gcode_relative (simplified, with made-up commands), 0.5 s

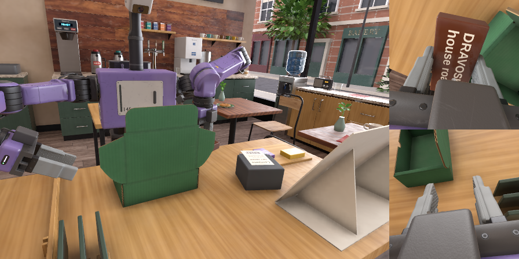R 613 -264 154, -5 86 -50, 100 6 0, 52. L 492 119 121, -1 1 -100, 42 -91 -1, 55. Base. Camera 1132 -217 401, -85 41 -31, 42 91 5

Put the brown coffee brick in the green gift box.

T1 G91 G1 X0.1 Y-0.3 Z-0.1
T2 G91 G1 X15.7 Y-102.3 Z-14.5 A-0.1 B0.1 C-16.8 S52.3
